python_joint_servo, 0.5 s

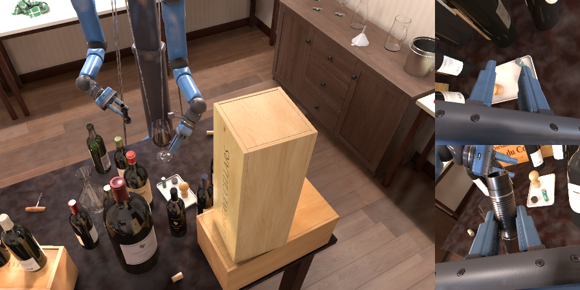R joints -11 -18 114 63 -64 127, 389 28 1056, 31 88 -36, 86 -42 -30, 27. L joints 29 -4 99 44 -73 69, 507 281 968, 61 -42 -67, -79 -35 -50, 33. Torso joints 830. Base. Camera 1592 648 2188, -68 -10 -73, -16 99 1
right.servo_j([-0.193, -0.311, 1.991, 1.105, -1.125, 2.208])
right.gripper.move(0.027)
left.servo_j([0.500, -0.073, 1.723, 0.760, -1.283, 1.212])
left.gripper.move(0.033)
torso.move(0.830)
base.move(0.000, 0.000, 0.000)

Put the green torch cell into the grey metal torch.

right.servo_j([-0.192, -0.311, 1.991, 1.106, -1.125, 2.208])
right.gripper.move(0.000)
left.servo_j([0.534, -0.090, 1.538, 0.941, -1.121, 1.584])
